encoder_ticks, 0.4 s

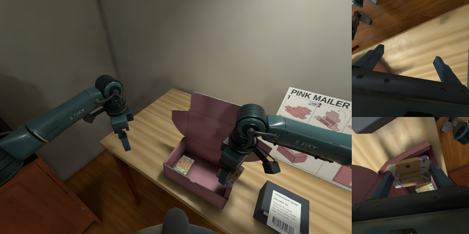R joints 63 47 -73 121 -106 97 26, 372 -171 134, -1 -1 -100, -69 72 0, 80. L joints 61 34 -58 88 -115 102 -25, 513 193 142, 1 -1 -100, 94 35 0, 110. Torso joints 436. Base. Head 0 40. Camera 114 0 573, 76 0 -64, 0 -100 0
2768,2584,1218,3420,838,3151,2343,80,2745,2434,1387,3048,744,3210,1767,110,436,0,0,2048,2049,2505

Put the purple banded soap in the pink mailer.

2807,2401,1183,3225,813,3142,2174,76,2746,2434,1387,3049,745,3211,1768,110,436,0,0,2048,2049,2505
